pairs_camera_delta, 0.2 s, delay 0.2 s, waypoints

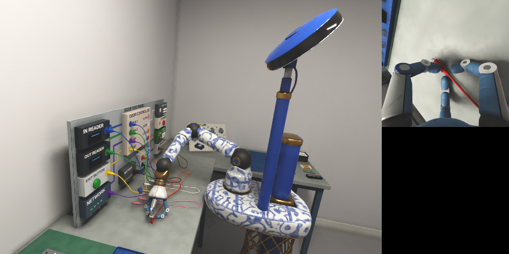R -176 430 945, -15 94 -30, 10 32 94, 23, tips 0 -19 133, 17 10 132, -17 9 132. Base. Camera 663, 8 -97 -24

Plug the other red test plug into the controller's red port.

position x=+0 y=+2 z=+1 rotation rx=-0.5 ry=+0.6 rz=+0.2 grip=-10 thumb thumb_x=+0 thumb_y=+2 thumb_z=+0 index index_x=-7 index_y=-3 index_z=+1 middle middle_x=+6 middle_y=-4 middle_z=+1 | base forward=+0 left=+0 turn_left=+0.0
